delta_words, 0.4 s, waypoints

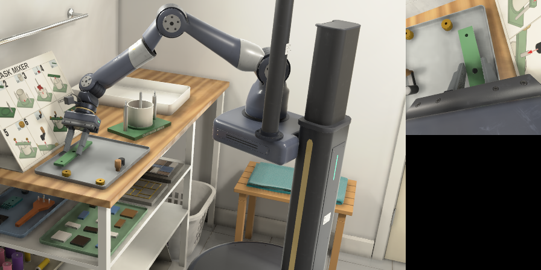R -365 739 1621, -17 77 -62, -96 -1 27, 34. Base. Camera 769, 2 38 93, 100 -7 0

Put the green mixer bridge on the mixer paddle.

R right 122 up 68 away 66 cw 3 tipright 8 close 12 B500500500
